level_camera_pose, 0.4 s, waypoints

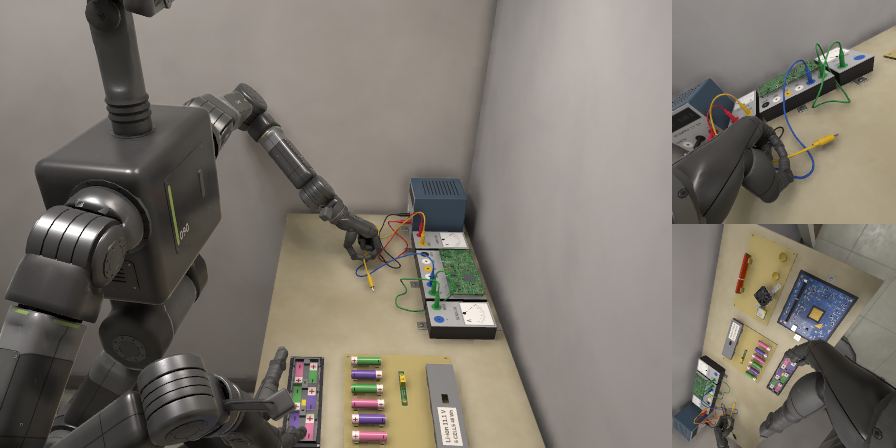R -60 584 501, 34 29 90, 17 92 -36, 96, tips 15 -12 123, 21 106 124, 4 106 125, -13 107 122, -28 104 102. L 84 810 1136, 12 97 -22, -99 12 -5, 0, tips 18 -40 106, 19 -50 107, 7 -45 63, -10 -43 56, -22 -42 51. Base. Camera 835, 0 52 85, 100 -1 0
R485646375534529590517592464096t500500500i500500500m500500500r500500500l500500500 L521702534512597478401512495000t500500500i500500500m500500500r500500500l500500500 B500500500

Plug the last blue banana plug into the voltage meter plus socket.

L505703541503597475400503497000t500494497i501506496l501501501
